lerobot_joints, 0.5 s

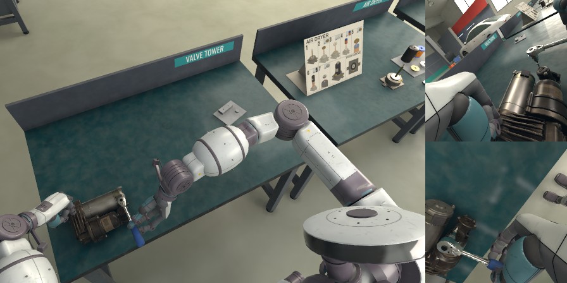R joints 131 8 -94 97 -80 52 7, 627 368 134, 6 94 -32, -18 -31 -93, 12, tips 15 41 152, 34 71 154, 6 76 155. L joints 111 69 -70 69 125 -68 -64, 812 538 97, 12 -16 -98, -54 81 -20, 0, tips 30 -55 100, 25 -63 154, 8 -54 93. Torso joints 276. Base. Camera 209 401 1134, 45 -37 -81, -58 -81 5
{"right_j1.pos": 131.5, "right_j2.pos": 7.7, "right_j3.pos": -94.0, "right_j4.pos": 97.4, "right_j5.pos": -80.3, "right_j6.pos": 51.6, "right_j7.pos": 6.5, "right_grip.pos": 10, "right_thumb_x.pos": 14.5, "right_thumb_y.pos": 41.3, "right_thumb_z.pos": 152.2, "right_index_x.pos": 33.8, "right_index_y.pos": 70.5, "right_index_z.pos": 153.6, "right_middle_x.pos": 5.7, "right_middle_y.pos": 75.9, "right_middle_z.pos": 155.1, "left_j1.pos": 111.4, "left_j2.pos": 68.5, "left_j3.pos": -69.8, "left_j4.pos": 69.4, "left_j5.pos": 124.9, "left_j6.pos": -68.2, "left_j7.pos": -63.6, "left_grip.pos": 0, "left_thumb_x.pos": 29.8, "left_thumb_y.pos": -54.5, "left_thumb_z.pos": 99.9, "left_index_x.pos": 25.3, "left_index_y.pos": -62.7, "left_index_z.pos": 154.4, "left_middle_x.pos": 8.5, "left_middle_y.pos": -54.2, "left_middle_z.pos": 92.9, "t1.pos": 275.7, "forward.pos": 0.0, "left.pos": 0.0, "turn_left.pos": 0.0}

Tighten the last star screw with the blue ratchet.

{"right_j1.pos": 132.9, "right_j2.pos": -3.4, "right_j3.pos": -95.0, "right_j4.pos": 95.0, "right_j5.pos": -106.3, "right_j6.pos": 56.5, "right_j7.pos": 58.2, "right_grip.pos": 0, "right_thumb_x.pos": 31.9, "right_thumb_y.pos": 86.2, "right_thumb_z.pos": 130.2, "right_index_x.pos": 29.8, "right_index_y.pos": 51.7, "right_index_z.pos": 145.6, "right_middle_x.pos": 6.7, "right_middle_y.pos": 49.8, "right_middle_z.pos": 141.1, "left_j1.pos": 110.5, "left_j2.pos": 67.8, "left_j3.pos": -70.5, "left_j4.pos": 68.6, "left_j5.pos": 124.2, "left_j6.pos": -67.7, "left_j7.pos": -64.3, "left_grip.pos": 0, "left_thumb_x.pos": 29.7, "left_thumb_y.pos": -54.3, "left_thumb_z.pos": 99.8, "left_index_x.pos": 24.3, "left_index_y.pos": -68.7, "left_index_z.pos": 155.4, "left_middle_x.pos": 8.2, "left_middle_y.pos": -54.0, "left_middle_z.pos": 92.5, "t1.pos": 276.1, "forward.pos": 0.0, "left.pos": -0.1, "turn_left.pos": 0.0}
